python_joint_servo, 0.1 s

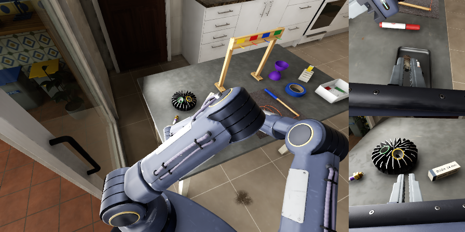R joints -15 75 4 63 70 29 62, 648 177 890, 30 83 -47, 94 -35 0, 7. L joints -44 68 -59 132 143 72 33, 479 109 880, 71 -43 -56, -51 -86 0, 10. Torso joints 522. Camera 45 33 1531, 54 32 -78, 51 -86 -1
right.servo_j([-0.266, 1.300, 0.067, 1.096, 1.218, 0.510, 1.089])
right.gripper.move(0.007)
left.servo_j([-0.770, 1.185, -1.035, 2.310, 2.500, 1.261, 0.568])
left.gripper.move(0.010)
torso.move(0.522)

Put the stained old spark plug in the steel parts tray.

right.servo_j([-0.266, 1.301, 0.066, 1.095, 1.217, 0.511, 1.090])
right.gripper.move(0.009)
left.servo_j([-0.739, 1.223, -1.002, 2.295, 2.543, 1.298, 0.544])
left.gripper.move(0.000)
